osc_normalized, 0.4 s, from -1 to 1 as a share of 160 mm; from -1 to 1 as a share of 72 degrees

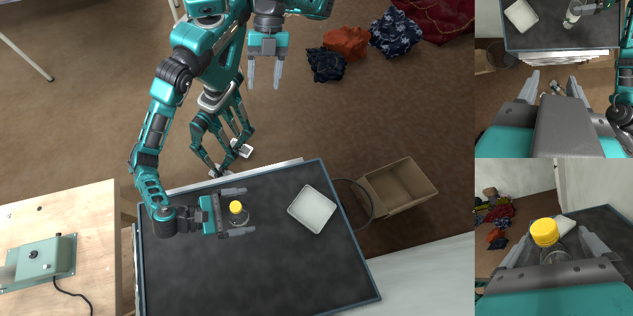R 444 -454 160, 70 65 -30, 68 -73 -1, 94. L 332 -166 310, 20 -45 -87, -85 -52 7, 56. Camera 517 -549 781, -26 32 -91, 85 52 -6

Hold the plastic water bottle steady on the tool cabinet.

[-0.016, -0.003, -0.221, -0.010, 0.001, 0.000, -0.99, 0.000, 0.000, 0.000, 0.000, 0.000, 0.000, -0.20]
